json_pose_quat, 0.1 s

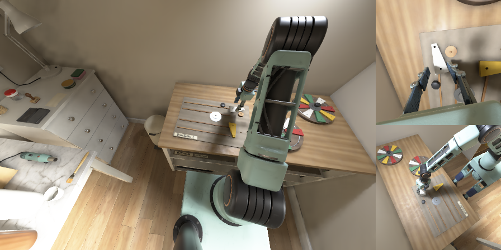R 616 -109 854, 18 0 -98, -97 -15 -18, 56. Base. Camera -11 145 1507, 53 8 -84, 14 -99 0
{"arm": {"position": [0.616, -0.109, 0.854], "rotation": [0.060, -0.753, 0.651, -0.069], "gripper": 0.056}, "base": [0.000, 0.000, 0.000]}

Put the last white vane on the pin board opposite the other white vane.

{"arm": {"position": [0.615, -0.109, 0.847], "rotation": [0.060, -0.753, 0.650, -0.075]}}
